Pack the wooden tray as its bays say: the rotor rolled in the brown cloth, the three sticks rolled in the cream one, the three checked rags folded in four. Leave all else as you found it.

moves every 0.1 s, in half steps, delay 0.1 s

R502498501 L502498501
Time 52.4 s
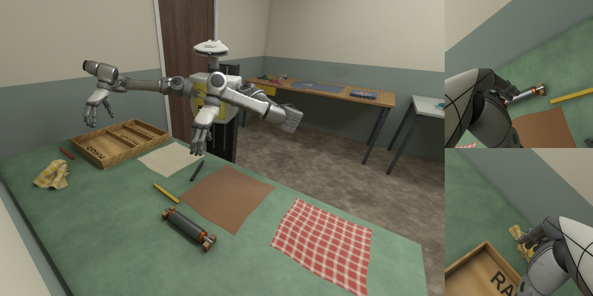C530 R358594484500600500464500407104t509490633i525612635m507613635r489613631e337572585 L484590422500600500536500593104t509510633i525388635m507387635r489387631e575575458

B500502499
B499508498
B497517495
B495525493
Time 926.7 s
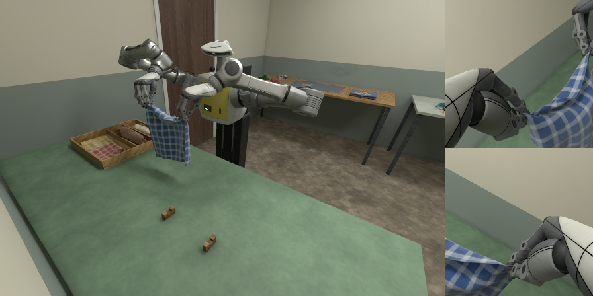C530 R423566463502593463452468418000t518546635i526554636m508554637r489552632e371531563 L469566430466594497583531546000t519448631i527439636m506449632r489447631e590555454

Rt504533484 Lt502479489
Rt504533484 Lt502479489
Rt504533484 Lt502479489
Rt504533484 Lt502479489
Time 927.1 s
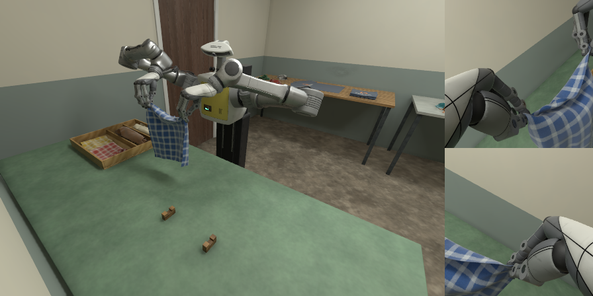C530 R423566463502593463452468418000t518546635i526554636m508554637r489552632e371531563 L469566430466594497583531546000t519448631i527439636m506449632r489447631e590556454

Rt504533484 Lt502479489
Rt504533484 Lt502479489
Rt504533484 Lt502479489
Rt504533484 Lt502479489
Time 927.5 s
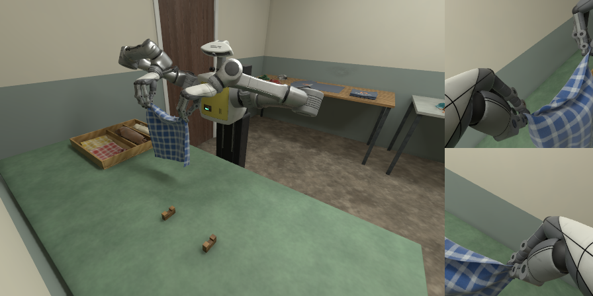C530 R423566463502593463452468418000t518546635i526554636m508554637r489552632e371531563 L469566430466594497583531546000t519448631i527439636m506449632r489447631e590556454

Rt504533484 Lt502479489
Rt504533484 Lt502479489
Rt504533484 Lt502479489
Rt504533484 Lt502479489
Rt504533484 Lt502479489
Rt504533484 Lt502479489
Rt504533484 Lt502479489
Rt504533484 Lt502479489
Rt504533484 Lt502479489
Rt504533484 Lt502479489
Rt504533484 Lt502479489
Rt504533484 Lt502479489
Rt504533484 Lt502479489
Rt504533484 Lt502479489
Rt504533484 Lt502479489
Rt504533484 Lt502479489
Rt504533484 Lt502479489
Rt504533484 Lt502479489
Rt504533484 Lt502479489
Rt504533484 Lt502479489
Rt504533484 Lt502479489
Rt504533484 Lt502479489
Rt504533484 Lt502479489
Rt504533484 Lt502479489
Rt504533484 Lt502479489
Rt504533484 Lt502479489
Rt504533484 Lt502479489
Rt504533484 Lt502479489
Rt504533484 Lt502479489
Rt504533484 Lt502479489
Rt504533484 Lt502479489
Rt504533484 Lt502479489
Rt504533484 Lt502479489
Rt504533484 Lt502479489
Rt504533484 Lt502479489
Rt504533484 Lt502479489
Rt504533484 Lt502479489
Rt504533484 Lt502479489
Rt504533484 Lt502479489
Rt504533484 Lt502479489
Rt504533484 Lt502479489
Rt504533484 Lt502479489
Rt504533484 Lt502479489
Rt504533484 Lt502479489
Rt504533484 Lt502479489
Rt504533484 Lt502479489
Rt504533484 Lt502479489
Rt504533484 Lt502479489
Rt504533484 Lt502479489
Rt504533484 Lt502479489
Rt504533484 Lt502479489
Rt504533484 Lt502479489
Rt504533484 Lt502479489
Rt504533484 Lt502479489
Rt504533484 Lt502479489
Rt504533484 Lt502479489
Rt504533484 Lt502479489
Rt504533484 Lt502479489
Rt504533484 Lt502479489
Rt504533484 Lt502479489
Rt504533484 Lt502479489
Rt504533484 Lt502479489
Rt504533484 Lt502479489
Rt504533484 Lt502479489
Rt504533484 Lt502479489
Rt504533484 Lt502479489
Rt504533484 Lt502479489
Rt504533484 Lt502479489
Rt504533484 Lt502479489
Rt504533484 Lt502479489
Rt504533484 Lt502479489
Rt504533484 Lt502479489
Rt504533484 Lt502479489
Rt504533484 Lt502479489
Rt504533484 Lt502479489
Rt504533484 Lt502479489
Rt504533484 Lt502479489
Rt504533484 Lt502479489
Rt504533484 Lt502479489
Rt504533484 Lt502479489
Rt504533484 Lt502479489
Rt504533484 Lt502479489
Rt504533484 Lt502479489
Rt504533484 Lt502479489
Rt504533484 Lt502479489
Rt504533484 Lt502479489
Rt504533484 Lt502479489
Rt504533484 Lt502479489
Rt504533484 Lt502479489
Rt504533484 Lt502479489
Rt504533484 Lt502479489
Rt504533484 Lt502479489
Rt504533484 Lt502479489
Rt504533484 Lt502479489
Rt504533484 Lt502479489
Rt504533484 Lt502479489
Rt504533484 Lt502479489
Rt504533484 Lt502479489
Rt504533484 Lt502479489
Rt504533484 Lt502479489
Rt504533484 Lt502479489
Rt504533484 Lt502479489
Rt504533484 Lt502479489
Rt504533484 Lt502479489
Rt504533484 Lt502479489
Rt504533484 Lt502479489
Rt504533484 Lt502479489
Rt504533484 Lt502479489
Rt504533484 Lt502479489
Rt504533484 Lt502479489
Rt504533484 Lt502479489
Rt504533484 Lt502479489
Rt504533484 Lt502479489
Rt504533484 Lt502479489
Rt504533484 Lt502479489
Rt504533484 Lt502479489
Rt504533484 Lt502479489
Rt504533484 Lt502479489
Rt504533484 Lt502479489
Rt504533484 Lt502479489
Rt504533484 Lt502479489
Rt504533484 Lt502479489
Rt504533484 Lt502479489
Rt504533484 Lt502479489
Rt504533484 Lt502479489
Rt504533484 Lt502479489
Rt504533484 Lt502479489
Rt504533484 Lt502479489
Rt504533484 Lt502479489
Rt504533484 Lt502479489
Rt504533484 Lt502479489
Rt504533484 Lt502479489
Rt504533484 Lt502479489
Rt504533484 Lt502479489
Rt504533484 Lt502479489
Rt504533484 Lt502479489
Rt504533484 Lt502479489
Rt504533484 Lt502479489
Rt504533484 Lt502479489
Rt504533484 Lt502479489
Rt504533484 Lt502479489
Rt504533484 Lt502479489
Rt504533484 Lt502479489
Rt504533484 Lt502479489
Rt504533484 Lt502479489
Rt504533484 Lt502479489
Rt504533484 Lt502479489
Rt504533484 Lt502479489
Rt504533484 Lt502479489
Rt504533484 Lt502479489
Rt504533484 Lt502479489
Rt504533484 Lt502479489
Rt504533484 Lt502479489
Rt504533484 Lt502479489
Rt504533484 Lt502479489
Rt504533484 Lt502479489
Rt504533484 Lt502479489
Rt504533484 Lt502479489
Rt504533484 Lt502479489
Rt504533484 Lt502479489
Rt504533484 Lt502479489
Rt504533484 Lt502479489
Rt504533484 Lt502479489
Rt504533484 Lt502479489
Rt504533484 Lt502479489
Rt504533484 Lt502479489
Rt504533484 Lt502479489
Rt504533484 Lt502479489
Rt504533484 Lt502479489
Rt504533484 Lt502479489
Rt504533484 Lt502479489
Rt504533484 Lt502479489
Rt504533484 Lt502479489
Rt504533484 Lt502479489
Rt504533484 Lt502479489
Rt504533484 Lt502479489
Rt504533484 Lt502479489
R494500495502500501500t504533484 L494498495501496498500t502479489
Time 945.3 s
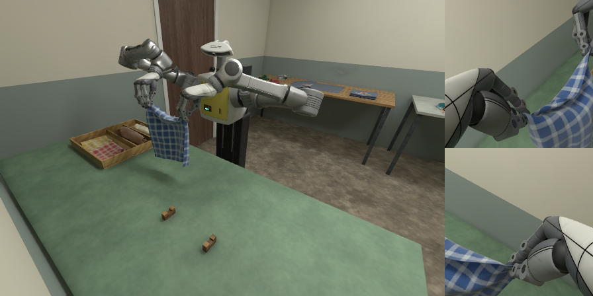C530 R423566463502593463452468418000t518546635i526554636m508554637r489552632e371531563 L469566430466594497583531546000t519448631i527439636m506449632r489447631e590556454

R485500483502502501500t504533484 L486500482501488498500t502479489
R477502474503504500500t504533484 L480502474500482497500t502479489
R476504472504504501500t504533484 L478504473498480496500t502479489
R475504473t504533484 L478504473498480496500t502479489
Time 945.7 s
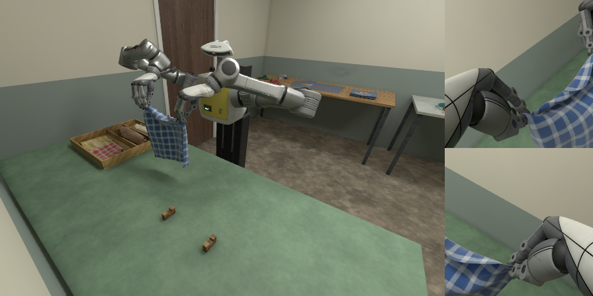C530 R421566459501593464451470419000t518546635i526554636m508554637r489552632e372532561 L466566426468595495580530552000t519448631i527439636m506449632r489447631e586557452

R478504476502502501500t504534484 L480502474498480496500t502479489
R478506473502504501500t504534483 L480504474498480496500t502479489
R478506473503504502500t504534483 L480506474500482497500t502479489e461502485
R477506474t504534483e508504483 L478508473500482497500t502479489
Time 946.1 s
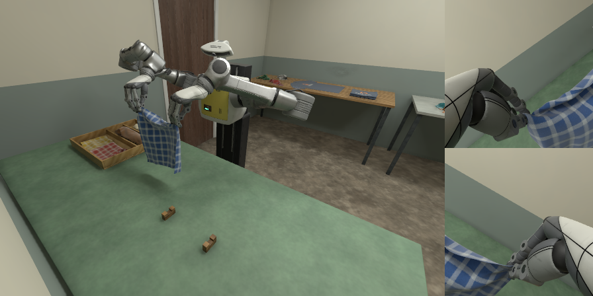C530 R416568453499594467449471419000t518545635i526553635m508553637r489552632e373533558 L462568420472595490572528563000t519448631i527439636m506449632r489447631e578558448

R478506476502502501500t504534483 L478506476498484496500t502479489
R478508476503502500500t504534484 L478508476498486496500t502479489
R477512474503502500500t504533484 L478512476500486497500t502479489
R477512474502502501500t504533484 L477512474498486499500t502479489
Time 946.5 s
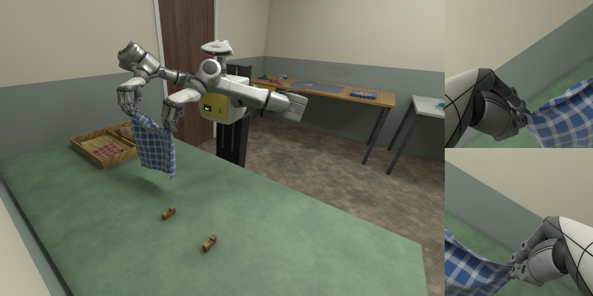C530 R411570447498595470448473419000t518546635i526554636m508554637r489552632e375534555 L458570413476596487565526571000t519448631i527439636m506449632r489447631e571558445

R478512476502502501500t504533484 L477512474498486499500t502479489
R478516476502502501500t504533484 L480512474500486497500t502479489
R478514476502502501500t504533484 L478514476498486496500t502479489
R485510483t504533484 L485510483498490496500t502479489
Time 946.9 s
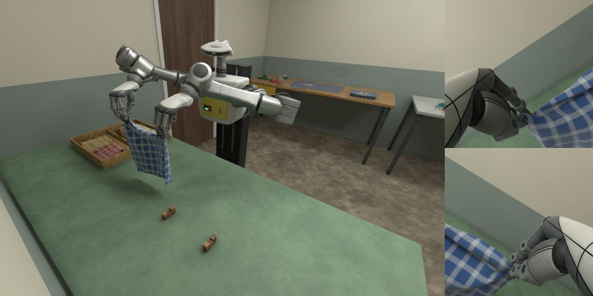C530 R406573441498596472447475419000t518546635i526554636m508554637r489552632e376537551 L453573407479597485558525578000t519448631i527439636m506449632r489447631e563560443

R492502494t504533484 L494502495t502479489
Rt504533484 Lt502479489
Rt504533484 Lt502479489
Rt504533484 Lt502479489
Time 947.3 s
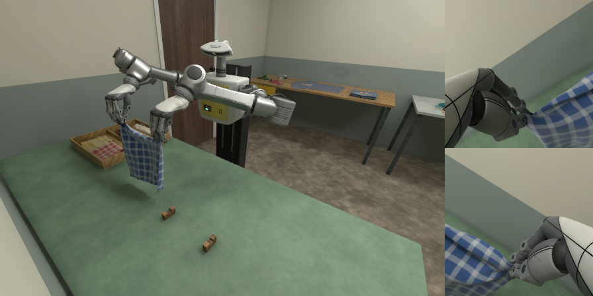C530 R404575438497596472447475419000t518546635i526554636m508554637r489552632e376538550 L451575404481597484555524580000t519448631i527439636m506449632r489447631e560561442

Rt504533484 Lt502479489
Rt504533484 Lt502479489
R498500503t504533484 L499498502t502479489
Rt504533484 Lt502479489
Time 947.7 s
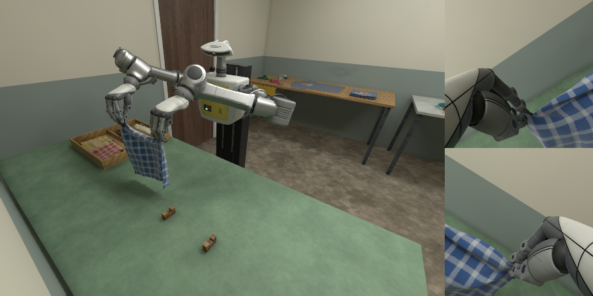C530 R404575438497596472447475419000t518546635i526554636m508554637r489552632e376538550 L451575404481597484555524580000t519448631i527439636m506449632r489447631e560561442

Rt504533484 Lt502479489
Rt504533484 Lt502479489
Rt504533484 Lt502479489
Rt504533484 Lt502479489
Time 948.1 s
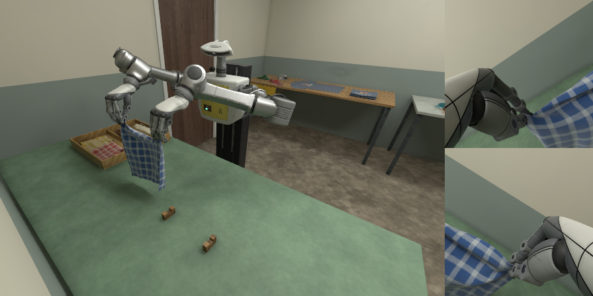C530 R404575438497596472447475419000t518546635i526554636m508554637r489552632e376538550 L451575404481597484555524580000t519448631i527439636m506449632r489447631e559561442

Rt504533484 Lt502479489
Rt504533484 Lt502479489
Rt504533484 Lt502479489
Rt504533484 Lt502479489
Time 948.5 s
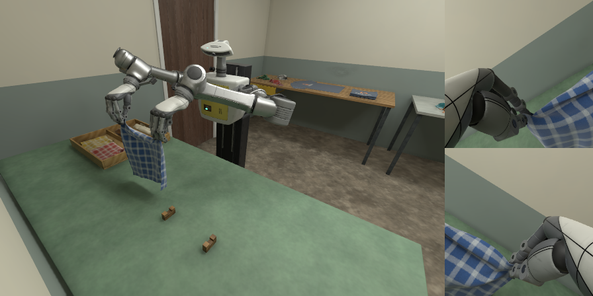C530 R404575438497596472447475419000t518546635i526554636m508554637r489552632e376538550 L451575404481597484555524580000t519448631i527439636m506449632r489447631e559561442

Rt504533484 Lt502479489
Rt504533484 Lt502479489
Rt504533484 Lt502479489
Rt504533484 Lt502479489
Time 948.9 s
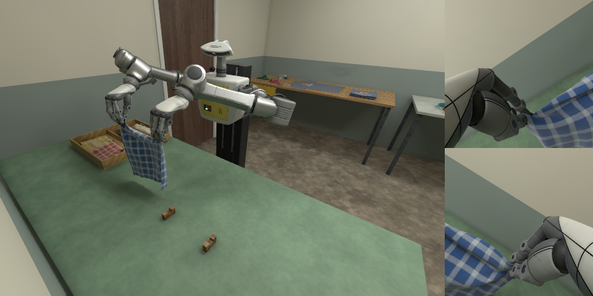C530 R404575438497596472447475419000t518546635i526554636m508554637r489552632e376538550 L451575404481597484555524580000t519448631i527439636m506449632r489447631e560561442

Rt504533484 Lt502479489
Rt504533484 Lt502479489
Rt504533484 Lt502479489
Rt504533484 Lt502479489
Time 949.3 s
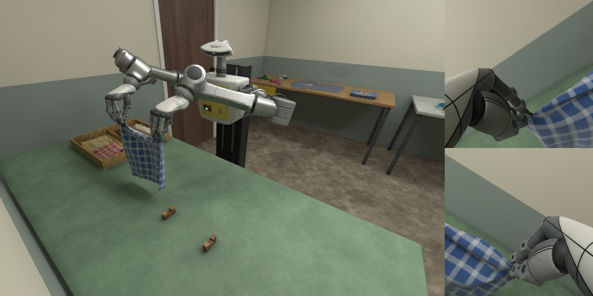C530 R404575438497596472447475419000t518546635i526554636m508554637r489552632e376538550 L451575404481597484555524580000t519448631i527439636m506449632r489447631e560561442

Rt504533484 Lt502479489
Rt504533484 Lt502479489
Rt504533484 Lt502479489
Rt504533484 L498502503t502479489
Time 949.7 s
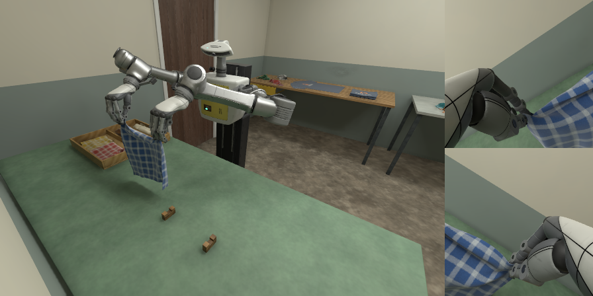C530 R404575438497596472447475419000t518546635i526554636m508554637r489552632e376538550 L451575404481597484555524580000t519448631i527439636m506449632r489447631e560561442

R500502500502502501500t504533484 L496516502t502479489
R498508499t504533484 L496528499t502479489
R500510497502500501500t504533484 L496534499t502479489
R500512500500500503500t504533484 L496534499t502479489
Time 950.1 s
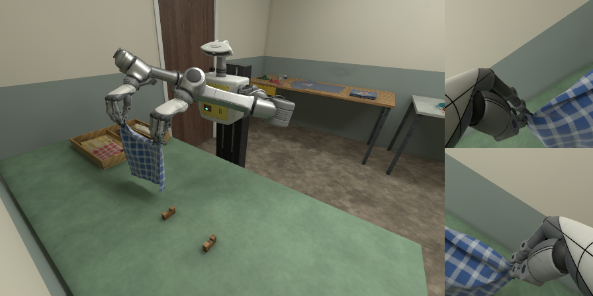C530 R404576437497596473446475419000t518546635i526554636m508554637r489552632e377538549 L450578404481597484555524580000t519448631i527439636m506449632r489447631e559563442

R502514501500500503500t504533484 L498530503t502479489
R502516504500500503500t504533484 L499530504t502479489
R502516507t504533484 L502528507499498502500t502479489
R506518512t504533484 L506526512t502479489
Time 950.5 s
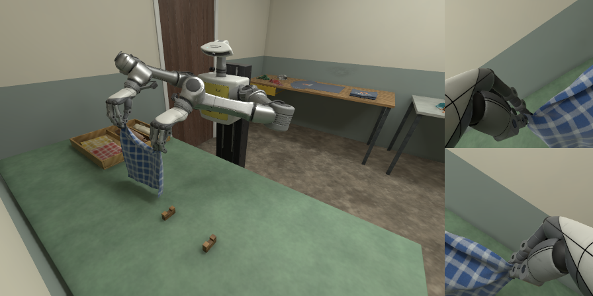C530 R404579437495596473447475419000t518546635i526554636m508554637r489552632e377539548 L450585403481597484555524580000t519448631i527439636m506449632r489447631e560567442

R511522519499502502500t504533484 L511524519499500502500t502479489
R514524524t504533484 L514522524t502479489
R516524525t504533484 L516522525t502479489e520506503
R516522522t504533484 L514520524t502479489
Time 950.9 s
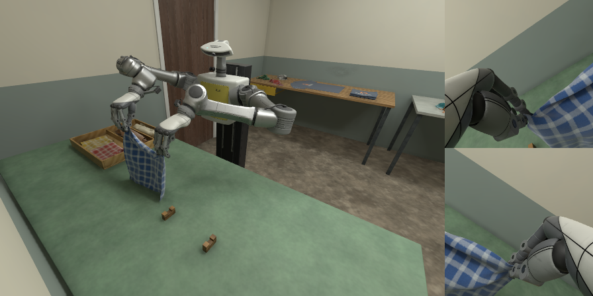C530 R406584440494596473446474420000t518546635i526554636m508554637r489552632e376541549 L452591406480596483554525580000t519448631i527439636m506449632r489447631e563570442

R514522521t504533484 L513522523t502479489
R513522523t504533484 L514522521t502479489
R514524524t504533484 L514522521501502498500t502479489
R514522524503500500500t504533484 L514522524t502479489
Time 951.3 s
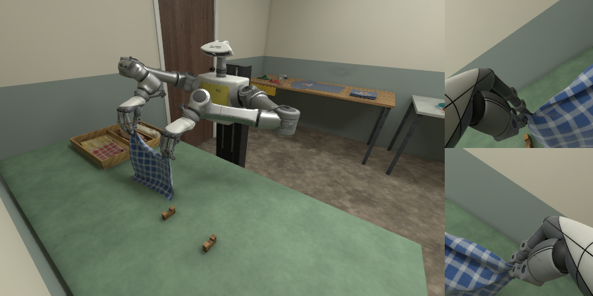C530 R409589444494596473447474420000t518546635i526554636m508554637r489552632e375542550 L455596411480596483554526580000t519448631i527439636m506449632r489447631e567571443

R513522523t504533484 L514522524t502479489
R513522523t504533484 L514522521t502479489
R513522523t504533484 L514522521501500498500t502479489
R516522522t504533484 L513520523t502479489
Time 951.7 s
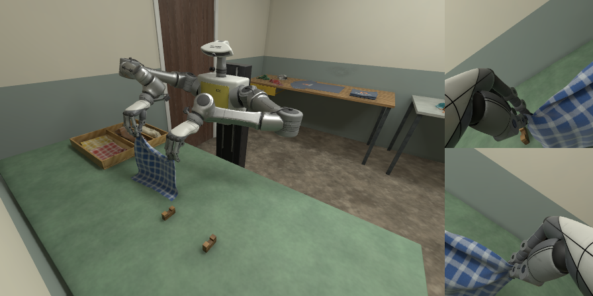C530 R412595448494596474447475419000t518546635i526554636m508554637r489552632e374543551 L458601415480597483555525580000t519448631i527439636m506449632r489447631e571574444

R516520522503500500500t504533484 L514520524503502500500t502479489
R514520524t504533484 L514520524t502479489
R514522524t504533484 L516522522501500498500t502479489
R514522524t504533484 L516522522t502479489
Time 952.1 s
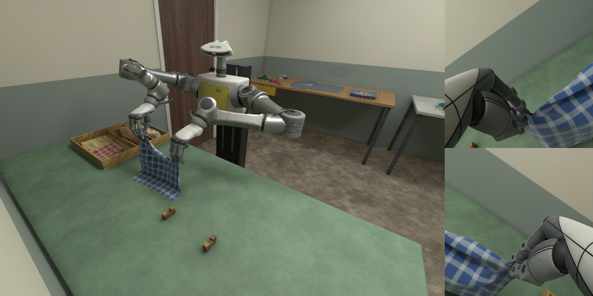C530 R415599453494597475446476419000t518546635i526554636m508554637r489552632e373544551 L461606419481597485556524579000t519448631i527439636m506449632r489447631e575576445

R514520524501500498500t504533484 L514520524501500498500t502479489
R516520522t504533484 L514520524501502498500t502479489
R514520524t504533484 L514520524t502479489
R514520524503500500500t504533484 L514520524t502479489
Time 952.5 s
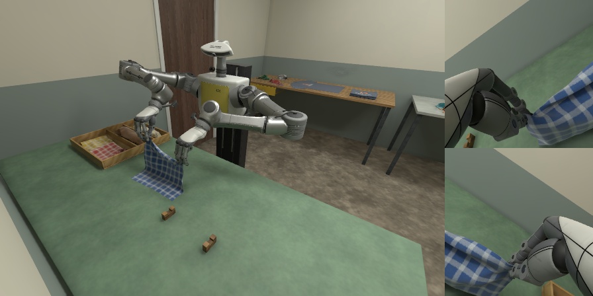C530 R418604457494597475446476419000t518546635i526554636m508554637r489552632e373546551 L465611424482597485556523579000t519448631i527439636m506449632r489447631e578578447

R514520524t504533484 L514520524t502479489
R514522524t504533484 L514520524501500498500t502479489
R516522525t504533484 L514520524t502479489
R516520525t504533484 L514520524503502500500t502479489e511504506
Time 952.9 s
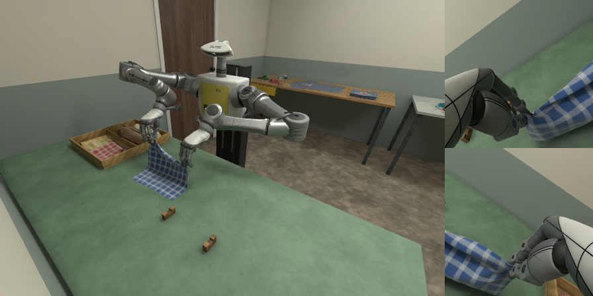C530 R422609462495597476446477419000t518546635i526554636m508554637r489552632e373548550 L468616428482597486557522579000t519448631i527439636m506449632r489447631e581580448

R517520523503500500500t504533484 L516520525t502479489e515500507
R517518523t504533484 L516518525t502479489e511506506
R516518525t504533484 L516520525501500498500t502479489
R513516523t504533484 L514516521t502479489
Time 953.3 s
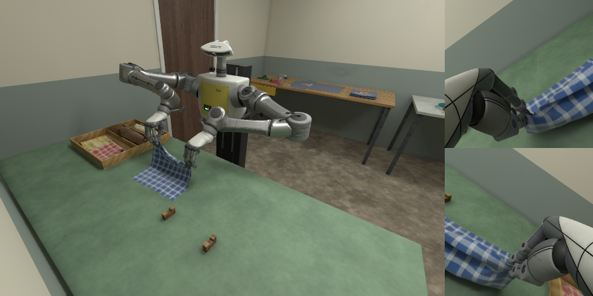C530 R425614467495597477446478419000t518546635i526554636m508554637r489552632e373550549 L471621433482597487557521579000t519448631i527439636m506449632r489447631e584581449

R508510516t504533484 L509510515t502479489
Rt504533484 Lt502479489
Rt504533484 Lt502479489
Rt504533484 Lt502479489
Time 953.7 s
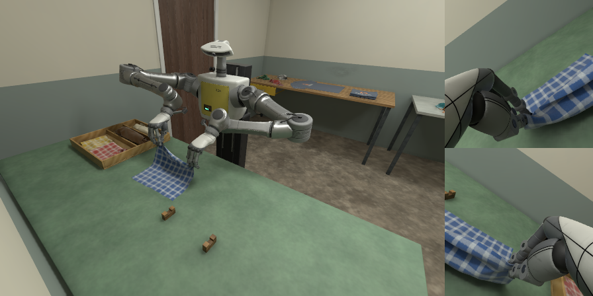C530 R427616469495597477446478419000t518546635i526554636m508554637r489552632e373550548 L473623436482598487558521579000t519448631i527439636m506449632r489447631e586582450

Rt504533484 Lt502479489
R498498499501500498500t504533484 L497498500t502479489
R490500487505500496500t504533484 L492498491502500497500t502479489
R480502477508500496500t504533484 L486500482508498493500t502479489
R475502470509498495500t504533484 L481500478510498493500t502479489
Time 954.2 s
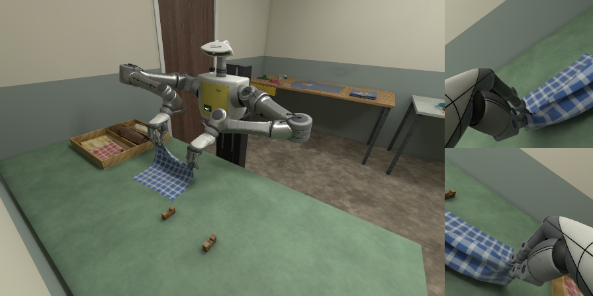C530 R427616468496598479446480418000t518546635i526554636m508554637r489552632e373551548 L473623435483598488558520579000t519448631i527439636m506449632r489447631e585582450

R476502472508498493500t504533484 L481500478509498495500t502479489
R478502473508498493500t504533484 L483502479508498493500t502479489
R479504471508498493500t504533484 L483502479508498493500t502479489
R478506470509498492500t504533484 L484504478508500493500t502479489
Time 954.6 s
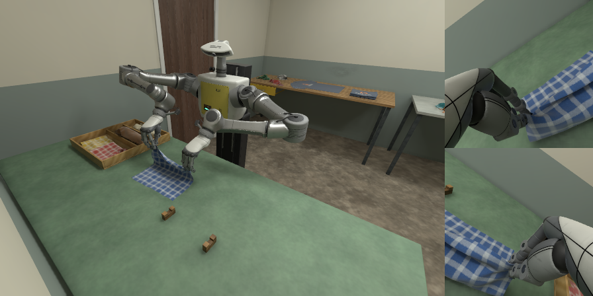C530 R422617462500599486446488416000t518546635i526554636m508554637r489552632e372552549 L469624430488599495557511581000t519448631i527439636m506449632r489447631e580581447

R478508470510498493500t504533484 L483504479510498493500t502479489
R479508471509498495500t504533484 L483506479510498493500t502479489
R481510473508500493500t504533484 L483508479509498495500t502480489
R480512474509500492500t504533484 L484510478508498493500t502480489
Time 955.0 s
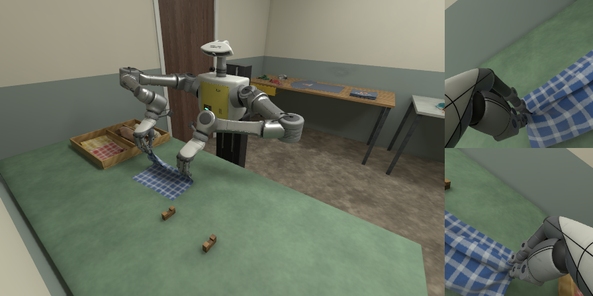C530 R417619455505600494447498415000t518546635i526554636m508554637r489552632e373555547 L466626425493600503557502582000t519448631i527439636m506449632r489447631e574580445

R480514474510498493500t504533484 L484510478509498492500t502480489
R480516474509498495500t504533484 L485510481508498493500t502480489e465496490
R481518475508498496500t504533484 L486512482508498493500t502480489
R483518477508498496500t504533484 L486512482508500493500t502480489
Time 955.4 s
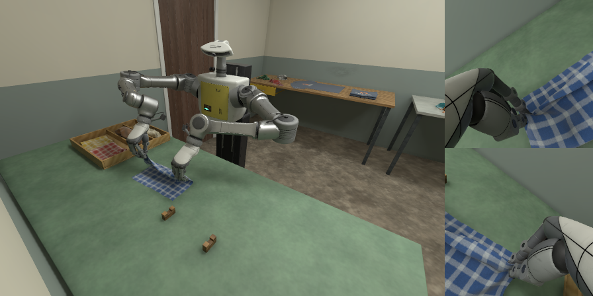C530 R413623449510599502448507415000t518546635i527554636m508554637r489552632e375559544 L463629420499600510556493583000t519448631i527439636m506449632r489447631e568580443

R484520478508498496500t504533484 L488512483508500493500t502480489
R484522478508498496500t504533484 L488512483505498494500t502480489
R484524478508500496500t504533484 L487514485505498494500t502480489
R483524479507500498500t504533484 L488514486505498494500t502480489
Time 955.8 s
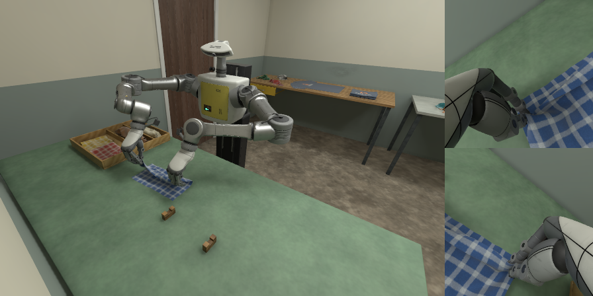C530 R410628444513599509450515415000t518546635i527554636m508554637r489552632e378563539 L460632416503599516555485582000t519448631i527439636m506449632r489447631e562580442

R486526482507500498500t504533484 L490514487506498495500t502480489
R486526482505500496500t504533484 L490514487506498495500t502480489
R488528483505500496500t504533484 L489514489505500494500t502480489
R487528485507500498500t504533484 L490514487505500494500t502480489
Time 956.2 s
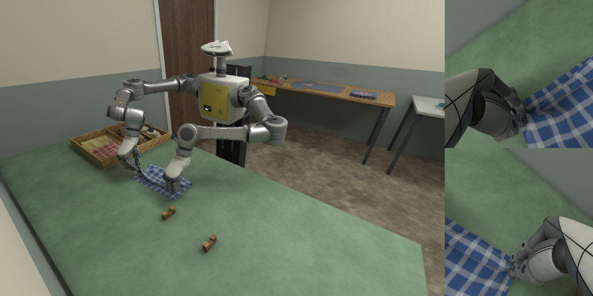C530 R407633439516598515450521416000t518547635i527554636m508554637r489552632e382568535 L458636413507598521553478582000t519448631i527439636m506449632r489447631e556582441

R487526487506500499500t504533484 L492514491504498495500t502480489
R495516494t504533484 L495508496t502480489
R499504502500500500500t504533484 Lt502480489
Rt504533484 Lt502480489
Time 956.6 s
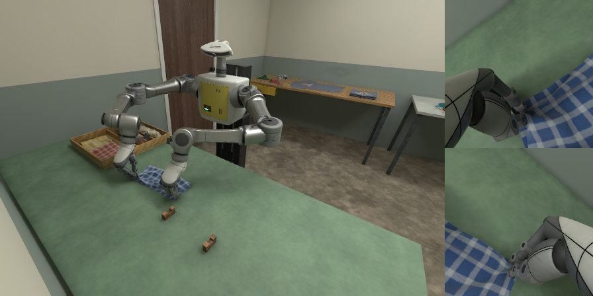C530 R405639436517597519451525417000t518547635i527554636m508554637r489552632e385572532 L456639410511596524551474582000t519448631i527439636m506449632r489447631e552583441

Rt504533484 Lt502480489
Rt504533484 Lt502480489
Rt504533484 Lt502480489
R499498502t503528487i495485493m498491494r500501500 L502498501t501484492i495517493m501500500r500499500
Rt501510494i497496497m499501497r499508500 L500498500t499498498i497507496m501493502r500493501
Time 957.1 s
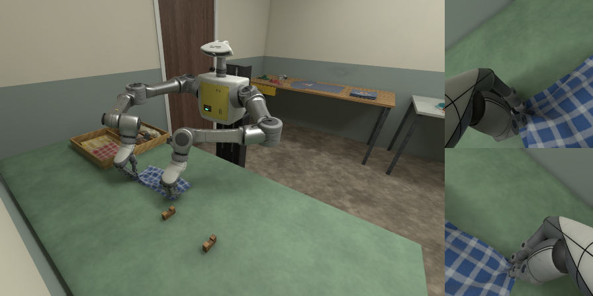C530 R405639436517597519451525417000t518547635i527554636m508554637r489552632e385573532 L456639410511597524551474582000t519448631i527439636m506449632r489447631e552583441

R496496502t498492499i498509500m499509498r500513501 L500496497t497514503i499497499m501488503r500486501
R494496501t498486500i496513500m500513499r500509500 L499496494t497518503i500494499m500490502r500490500
R494496501t497483502i498513500m500513501r500508499 L499496494t496520504i499494500m500490502r500492499
R496496499t498491501i499507500m500507501r500506499 L499496494t498509501i500496500m500494501
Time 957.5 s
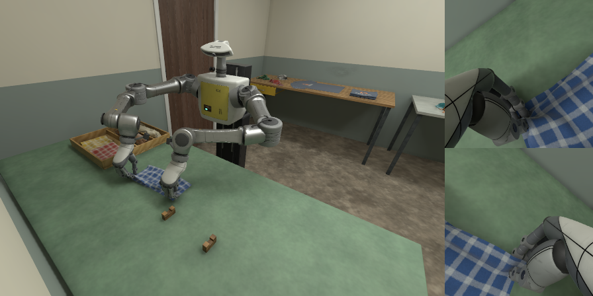C530 R404639436517597519451525417005t517541633i526562635m506562634r489563632e385573532 L456639409511597524551474582006t517459633i525436635m507438634r489435632e552583441

Rt500498500m500501500 L498496496t500502500
Ri500499500m500499500
hold
hold
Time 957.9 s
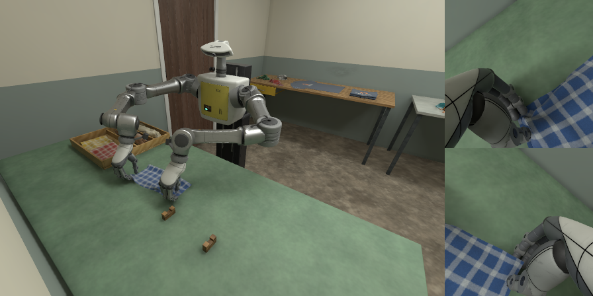C530 R403638435517597519451525417019t516533634i525568635m506568635r489569631e386573531 L456638408511597524551474582019t516467634i525432635m507432635r489432631e551583441

hold
hold
hold
L503496502
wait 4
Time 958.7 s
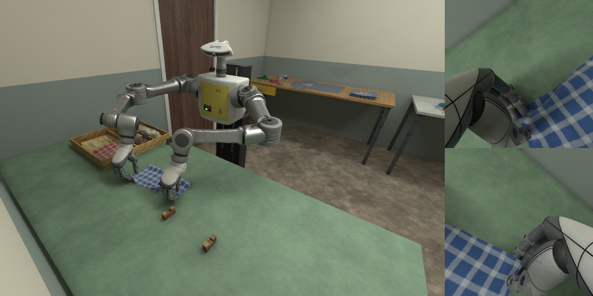C530 R403638435517597519451525417019t516533634i525568635m506568635r489569631e386573531 L456638408511597524551474582019t516467634i525432635m507432635r489432631e552583441

L499498502
R496496499496500502500 L495498494496500502500
R489496494491500505500 L491496485492500504500
R488496493490500507500 L492496481491500505500
R488496493491500505500 L492496481490500507500
